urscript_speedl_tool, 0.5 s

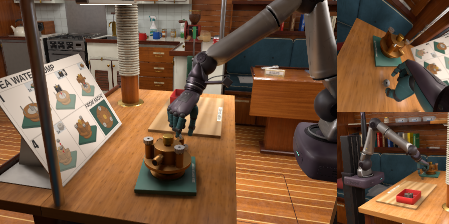R 54 381 794, 0 100 0, -65 0 -76, 23, tips 15 20 124, 15 74 126, 6 43 74, -10 41 66, -22 39 59. Base. Camera 432, 0 36 93, 100 -1 0

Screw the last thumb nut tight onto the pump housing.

speedl(in_tool([-0.001, 0.001, 0.011, 0.00, 0.00, 0.00]), a=5)
rq_move(197)
set_thumb([0.000, 0.002, 0.000])
set_index([0.000, -0.002, -0.001])
set_middle([0.000, 0.000, 0.000])
set_ring([0.000, 0.000, 0.000])
set_little([0.000, 0.000, 0.000])
set_base([0.000, 0.000, 0.000])
